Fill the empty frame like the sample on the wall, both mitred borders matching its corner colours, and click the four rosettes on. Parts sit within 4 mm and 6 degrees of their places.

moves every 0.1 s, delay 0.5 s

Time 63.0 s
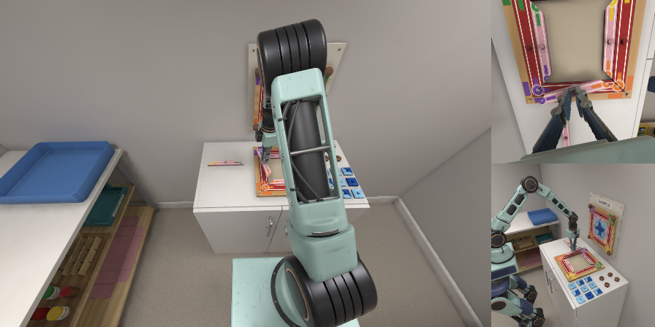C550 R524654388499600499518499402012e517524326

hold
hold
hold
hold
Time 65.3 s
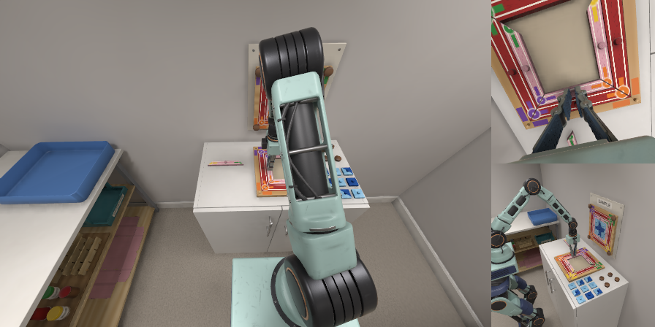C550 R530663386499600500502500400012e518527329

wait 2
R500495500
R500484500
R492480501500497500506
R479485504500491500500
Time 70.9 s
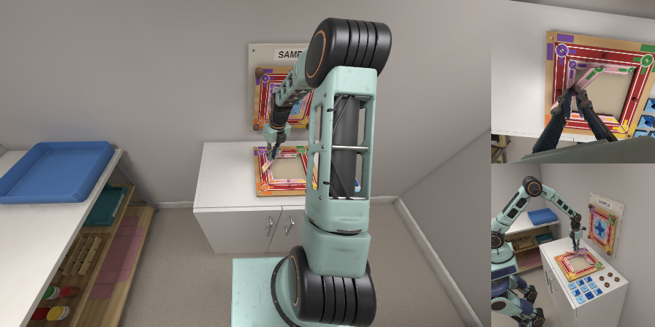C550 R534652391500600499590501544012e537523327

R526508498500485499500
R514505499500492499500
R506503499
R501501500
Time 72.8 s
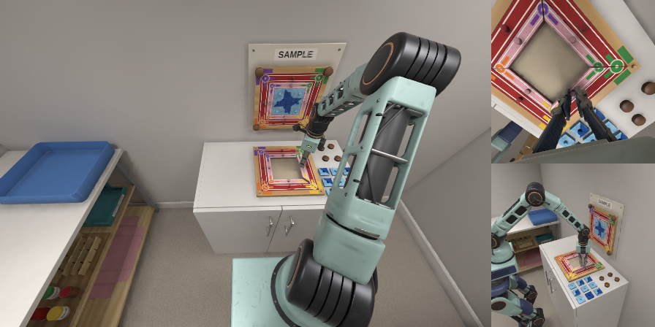C550 R568659387500600500549500587012e562527325

R501504500
R501503500
R500502500
hold
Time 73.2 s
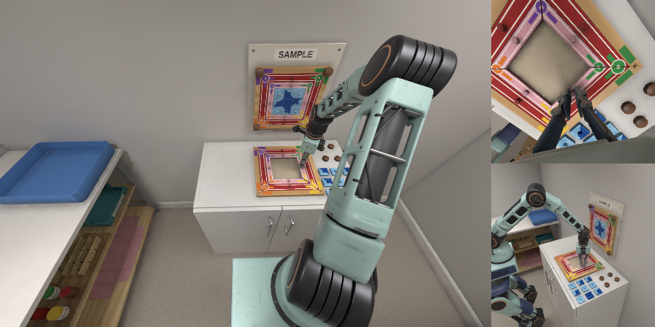C550 R569661387500600500549500587012e563529325

hold
R500501500
hold
hold
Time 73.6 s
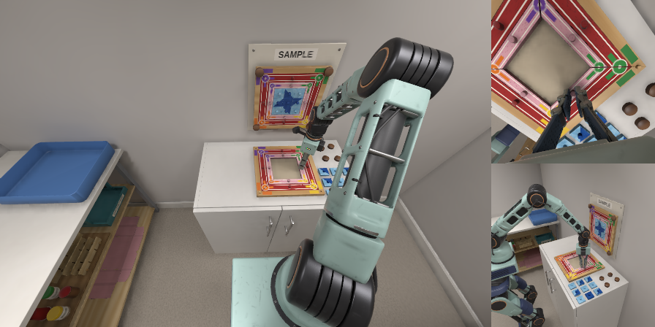C550 R569663387500600499549501587012e563530326

R500501500500501500510
R500501500500501500509
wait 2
R500498500
R500490500
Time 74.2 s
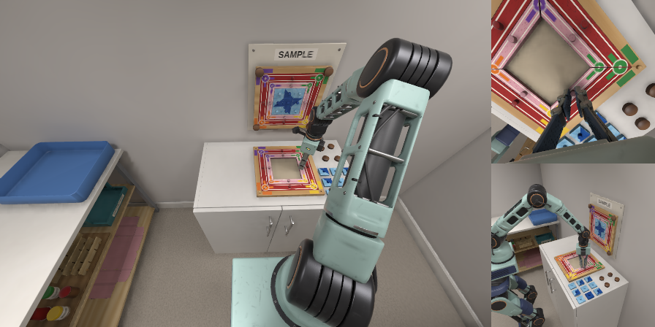C550 R569663387500600499549501587012e563530326

R503481500500500500507
R514481499500505500500
R528487498500512500500
R543492496500520500500
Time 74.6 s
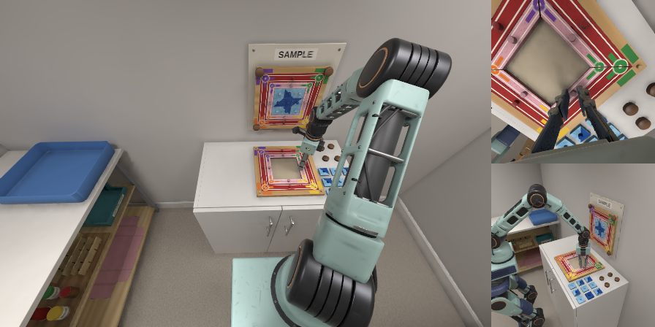C550 R569663387500600499549501587021e563530327

R551495495500526500500
R555498494500529500500
R554501495500530500500
R546506495499527500500
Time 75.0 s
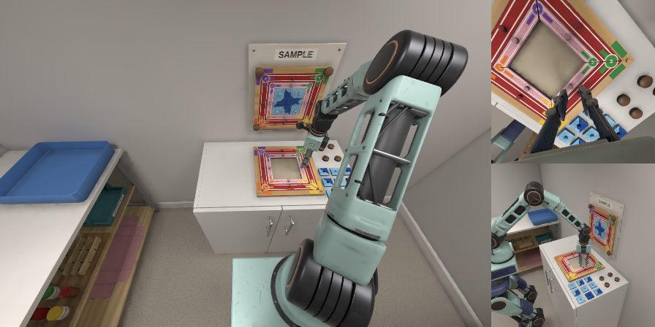C550 R571657387500600500552500585028e563527324

R538510496500522499500
R525510498500515499500
R514507499500509499500
R506503500
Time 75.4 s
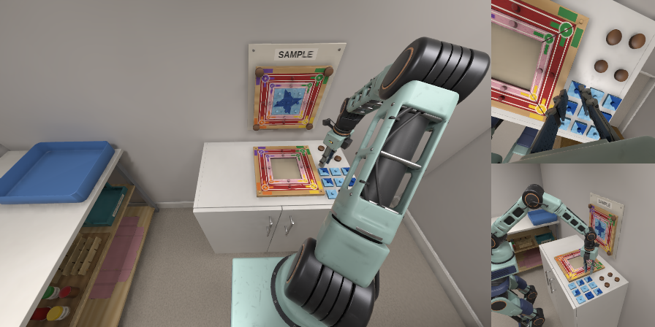C550 R595654384500600499583500556028e570528321

hold
R500500500
hold
hold
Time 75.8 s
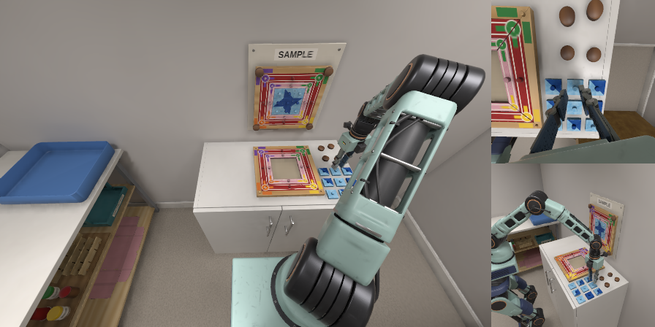C550 R609658383500600499595501531028e575534323

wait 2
R499507500500500501500
R498513500
R499514500
R499511500
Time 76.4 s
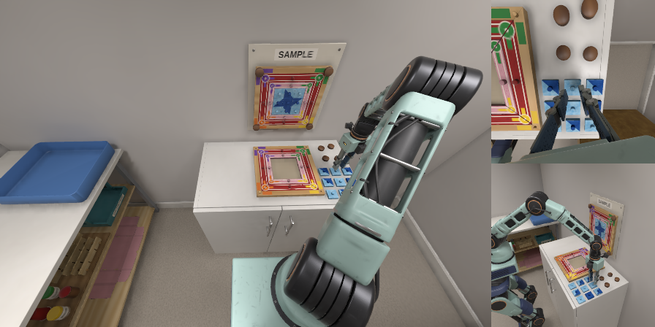C550 R610658383500600499596500528028e576535323

R500508500
R500505500
hold
hold
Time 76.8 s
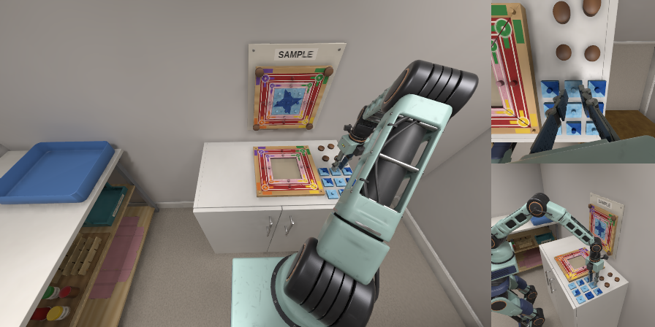C550 R610662383499600499596501528028e576536324

R500500500500500500472
hold
hold
hold
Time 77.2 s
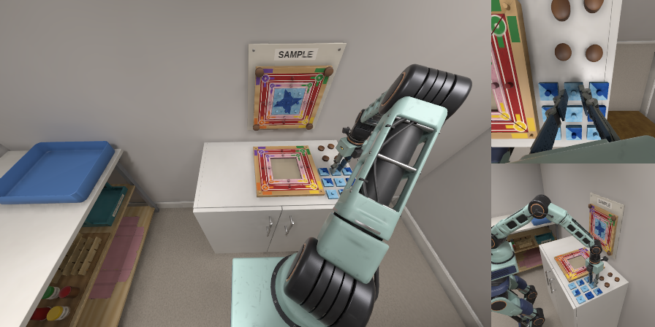C550 R610665383499600499596501528028e577538325

hold
hold
R500498500
R500488500
R498477501
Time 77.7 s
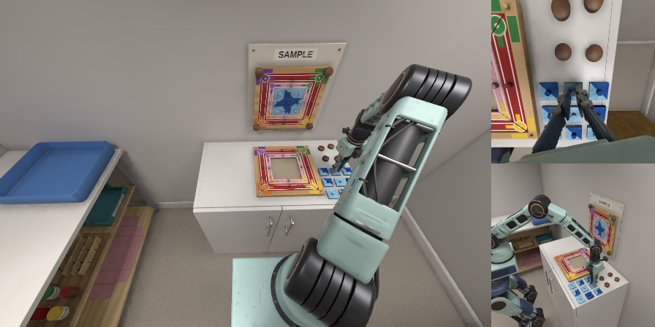C550 R610665383500600499596501528012e577538325

R487476504
R473480508
R460487511
R452491514
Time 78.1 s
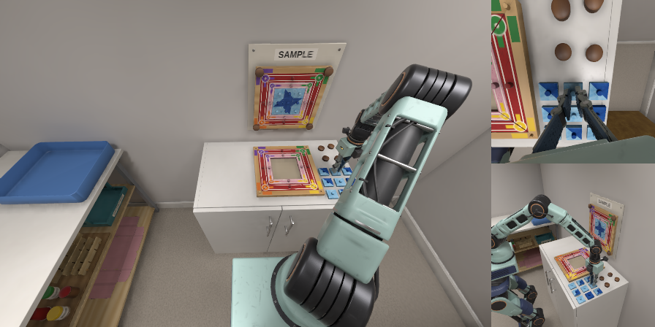C550 R610665383500600499596501528012e577538325

R449495515
R449498515
R449501515
R450503515
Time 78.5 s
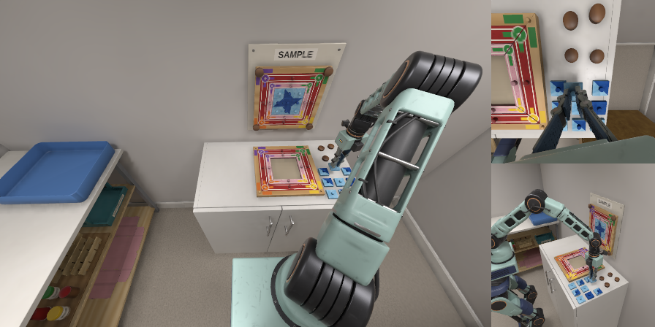C550 R606656384499600499596501528012e572532323

R456507513500501500500
R464509510
R477508507
R487506504
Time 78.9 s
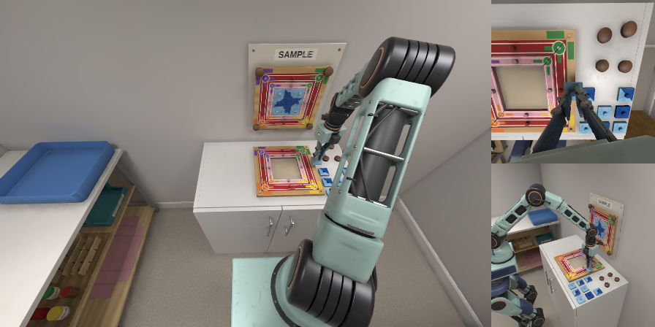C550 R585653390500600499596500528012e561528326

R495504501
hold
hold
hold
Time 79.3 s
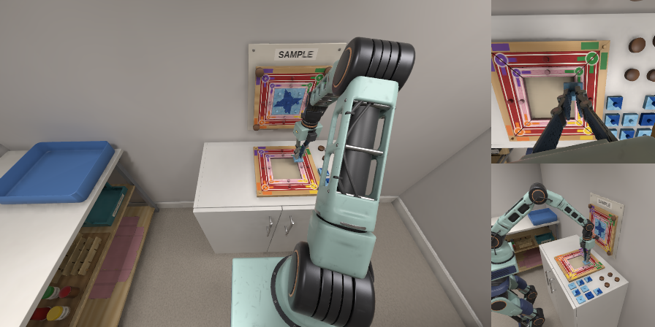C550 R563655397501600498596500527012e551530331

hold
hold
hold
R500503501
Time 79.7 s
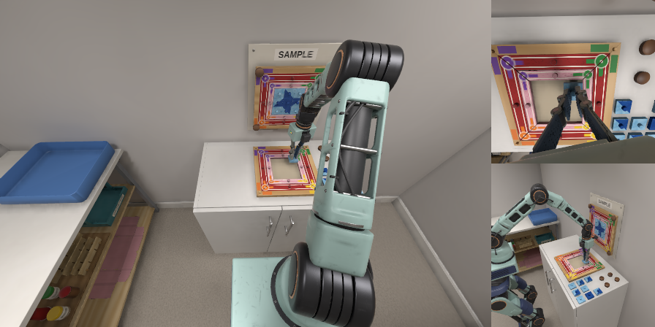C550 R559657398500600499596500527012e550531332

R500507501500499500500
R500508500
R500506500
R500505499
R500505500
R501505501
R502505502
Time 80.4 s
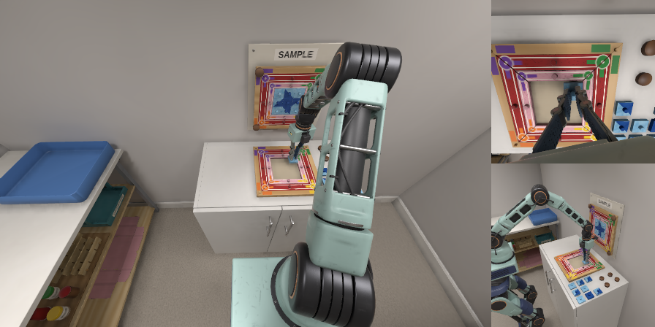C550 R559659398500600499596500528012e550532332

R502504502
R501502501
hold
hold
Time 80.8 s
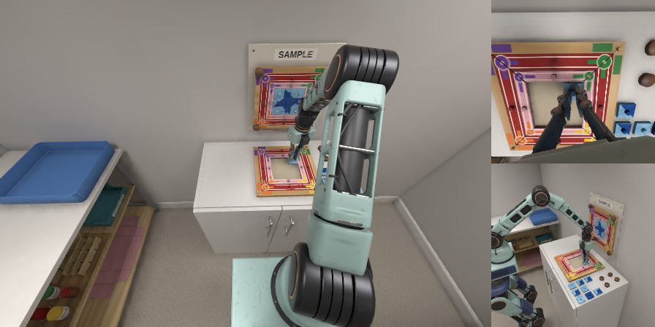C550 R560661398500600499596500528012e550533333

hold
hold
hold
R500500500500500500510
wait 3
R500495500
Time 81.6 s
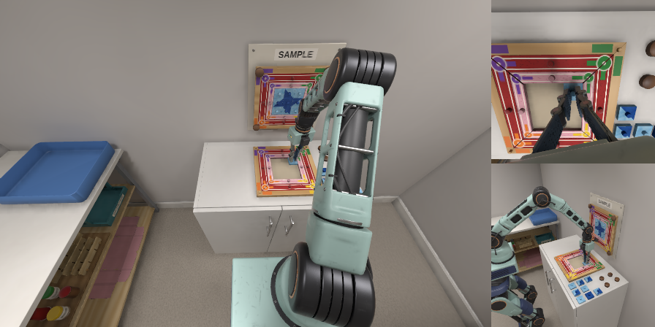C550 R560663398500600499596500528012e551534334

R500485500
R507480496500500500506
R520484488
R534490479
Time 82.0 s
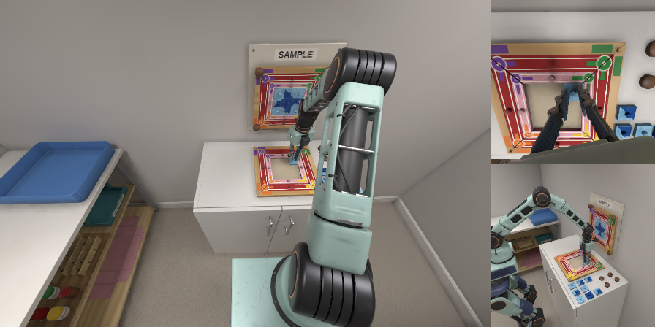C550 R560663398500600499596500528022e551534334

R545493473
R550495470
R553497469
R553500469
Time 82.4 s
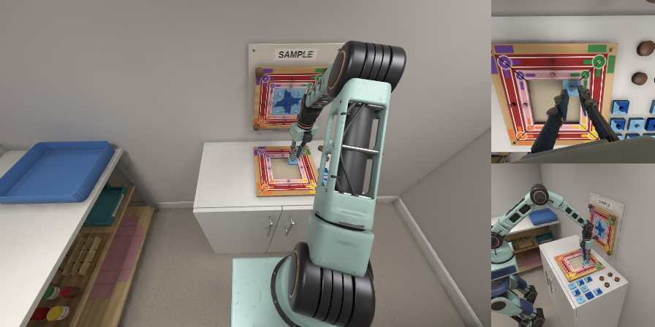C550 R563657397500600499596500528027e551531332

R552502469
R548505471
R540509476500500500500
R529511482
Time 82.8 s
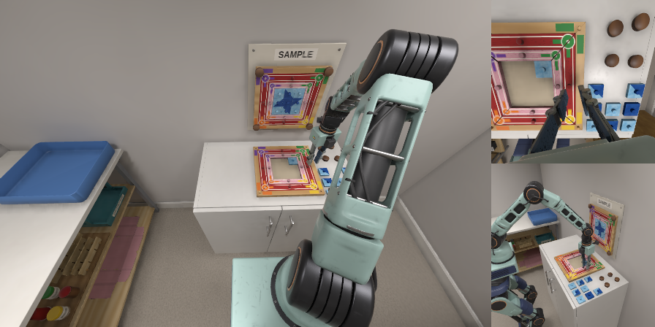C550 R582654385500600499596500528028e560526324

R518509489
R509505495
hold
hold
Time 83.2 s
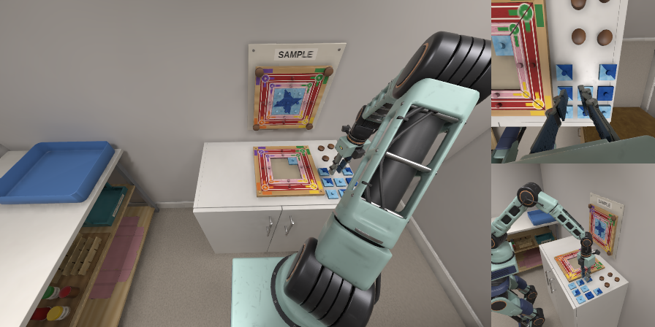C550 R604655372499600499596501528028e571525317

hold
hold
hold
hold
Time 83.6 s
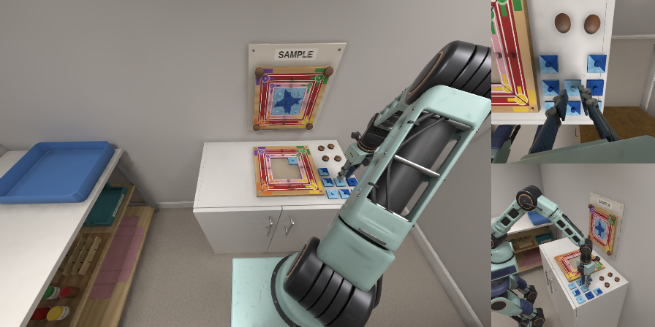C550 R611659367499600499596501528028e577527315

hold
R499507500
R498513499499500500500
R498514499
R499511500
R500507500
R500505500
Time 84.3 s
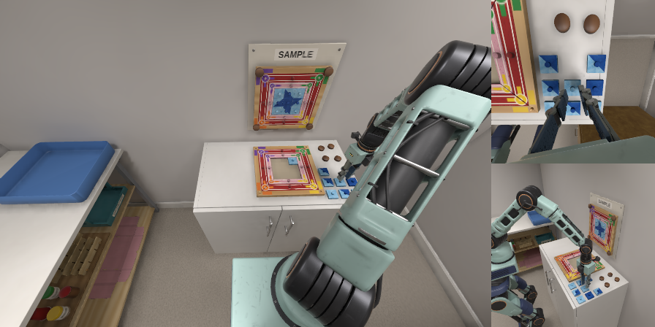C550 R611658367500600499596501528028e577527315

hold
hold
R500500500500500500473
hold
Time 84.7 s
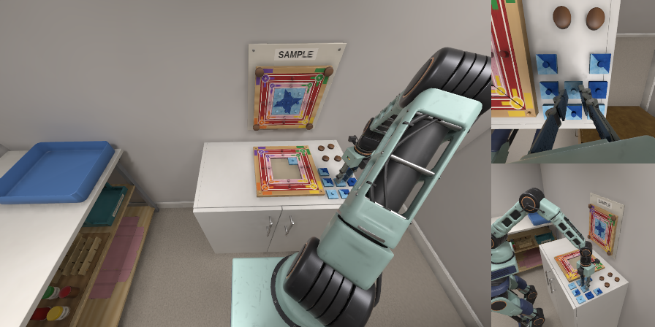C550 R610664367499600498596501528028e578530318

hold
hold
hold
hold
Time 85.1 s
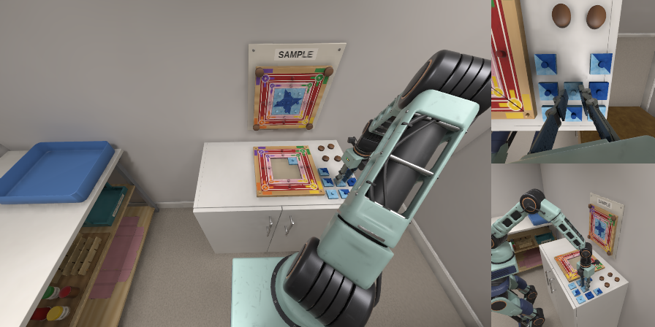C550 R610665367500600498596501528028e578531318

R500498500
R500488500
R498477501
R487475502
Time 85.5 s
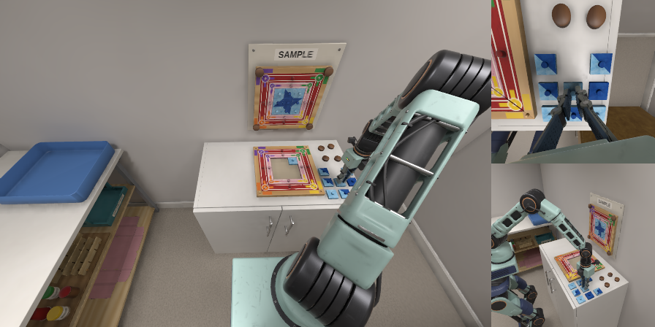C550 R610665367500600498596501528012e578531318

R473481505
R460487507
R452491508
R449495509
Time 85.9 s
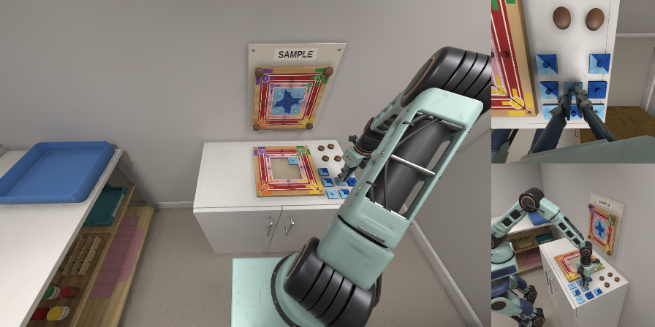C550 R610663367500600498596501528012e577530317

R449499510
R449501509
R450503508
R456506508501499500500
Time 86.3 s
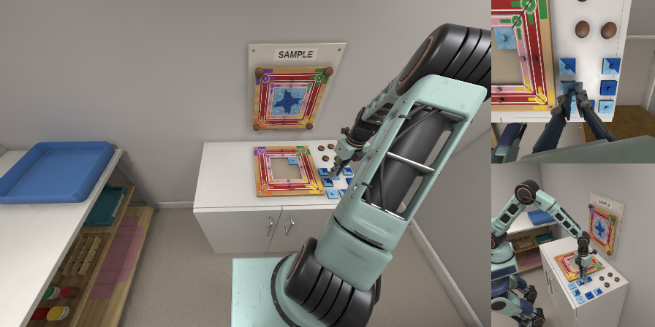C550 R597654370500600498596501528012e570522315

R465509507
R477508504
R487506502
R495503501
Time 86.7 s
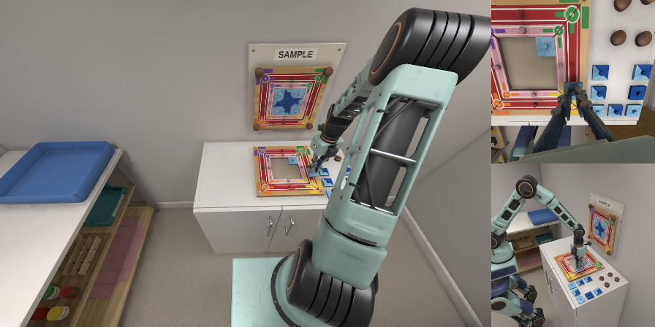C550 R574653374500600498596501528012e558519318

R499501500
hold
hold
hold
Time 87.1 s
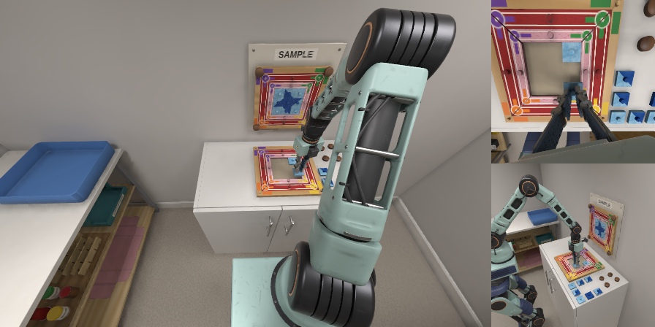C550 R561656376501600499596500529012e551519321

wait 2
R500504500500501501500
R499508500
R500509500
R500507500
R500505499
